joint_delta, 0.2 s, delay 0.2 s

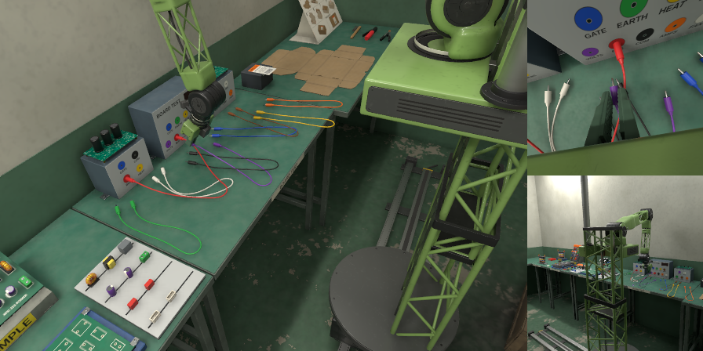R joints -10 74 119 9 -42 3, 792 107 61, 50 -2 -87, -3 -100 1, 11. Torso joints 979. Base. Camera 37 871 790, 39 -65 -65, -88 -47 -5

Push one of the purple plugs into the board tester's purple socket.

R489505437511558483489 B500500500
